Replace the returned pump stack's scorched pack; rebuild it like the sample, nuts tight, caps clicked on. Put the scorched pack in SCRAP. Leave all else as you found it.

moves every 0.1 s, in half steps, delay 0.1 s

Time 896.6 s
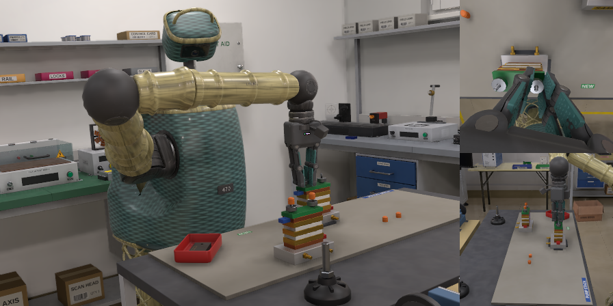C508 R543563584500600500402500480018e438500525

R502502501502608501500e495462519
R502502501500608500500
R502502501499606502500e496458522
R502502501499606502500
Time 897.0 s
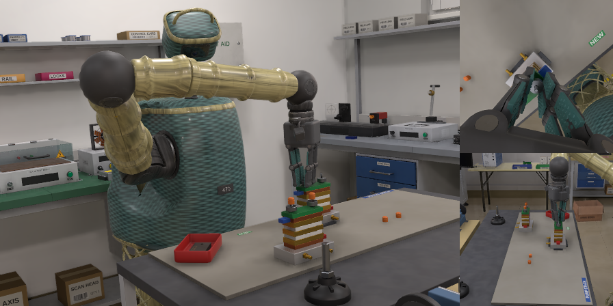C508 R543563584500600500419500558018e437491529

R502502501502608501500e497456526
R502502501500608500500e497456526
R502502501500606500500
R502502501502606501500e500452534
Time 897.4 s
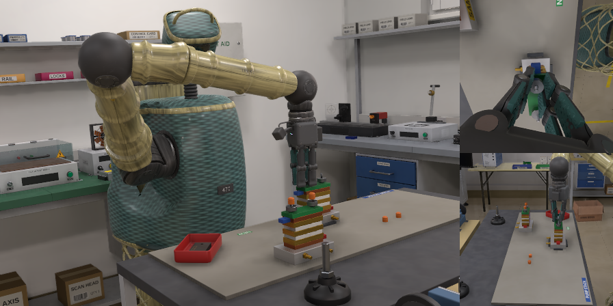C508 R542563584500600500486500599018e436481535

R502502501501606503500e502454535
R502502501500608500500e502450541
R502502501500608500500
R502502501500606500500e505444549
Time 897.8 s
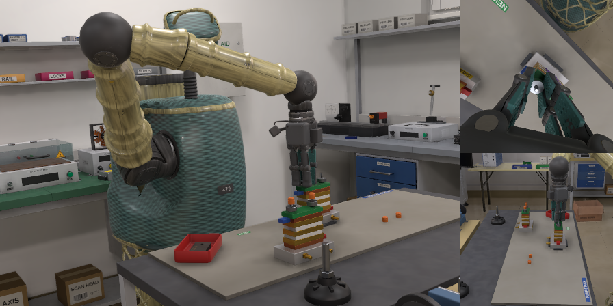C508 R542563584500600500563500578018e435470543

R503502499500606500500
R503502499502606501500e508444558
R503502499499608502500e511446562
R503502499499608502500
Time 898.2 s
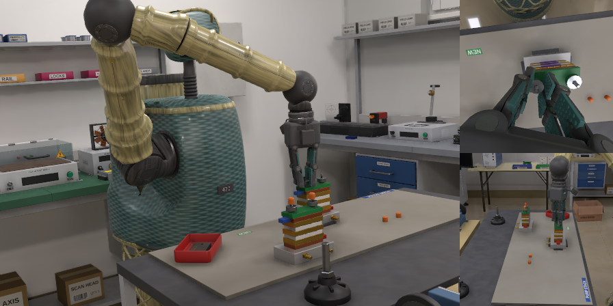C508 R542563585500600500600500508018e436457555

R503502499500606500500e517442575
R503502499500602500500e519446575
R503500499500584500500e518458566
R503500499497560501500
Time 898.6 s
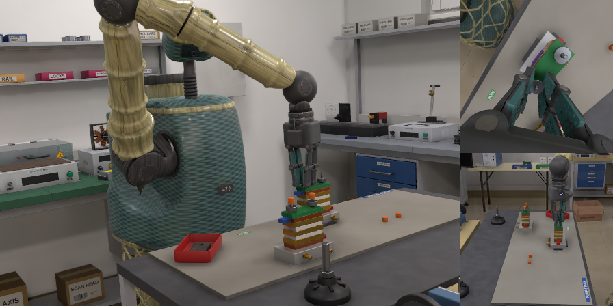C508 R542563585500600501575500434018e439445571

R503500499497532501500e510484529
R503500499500512500500
R503500499500502500500
hold
